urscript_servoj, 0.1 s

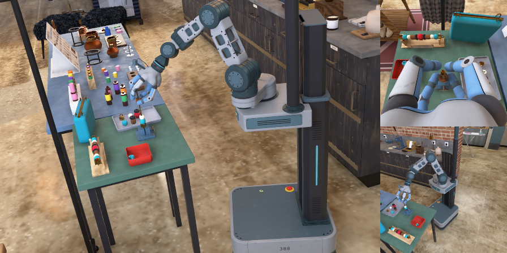R joints -62 96 17 116 -34 13 103, 616 49 195, 67 21 -71, -27 -82 -50, 27, tips 0 -20 154, 16 0 153, 0 26 157, -27 0 157. Torso joints 567. Base. Camera 173 1872 1013, 10 -87 -47, -99 -5 -12
servoj([-1.0898, 1.6793, 0.2964, 2.0200, -0.5946, 0.2199, 1.7904])
rq_move(212)
set_thumb([0.000, -0.020, 0.154])
set_index([0.016, 0.000, 0.153])
set_middle([0.000, 0.026, 0.157])
set_ring([-0.027, 0.000, 0.157])
set_torso([0.567])
set_base([0.000, 0.000, 0.0000])

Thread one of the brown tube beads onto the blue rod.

servoj([-1.1139, 1.6974, 0.4067, 2.0446, -0.5751, 0.1017, 1.7206])
rq_move(235)
set_thumb([0.000, -0.019, 0.154])
set_middle([0.000, 0.015, 0.153])
set_ring([-0.016, 0.000, 0.153])
set_base([0.000, 0.000, -0.0002])
